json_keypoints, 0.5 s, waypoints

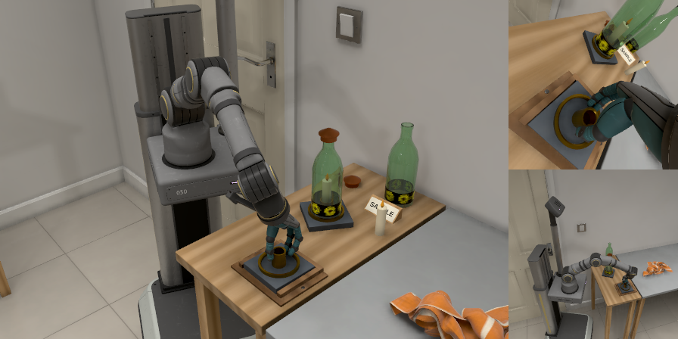R 533 111 52, 9 -19 -98, -40 89 -21, 39, tips 13 13 105, 20 65 105, 5 65 106. Base. Camera 1392 -170 774, -84 23 -50, 28 96 -4
{"arm": {"points": [522.3, 134.2, 169.7, 545.2, 84.7, 58.8, 521.2, 137.6, 46.2], "thumb": [12.8, 13.0, 104.8], "index": [19.9, 65.1, 105.3], "middle": [4.9, 65.0, 105.7]}, "base": [0.0, 0.0, 0.000]}

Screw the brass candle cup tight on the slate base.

{"arm": {"points": [507.1, 112.9, 169.8, 559.8, 103.0, 58.4, 502.8, 113.4, 46.3], "thumb": [12.8, 13.1, 104.8], "index": [19.7, 64.6, 105.2], "middle": [4.9, 65.2, 105.6]}, "base": [0.1, 0.0, 0.000]}
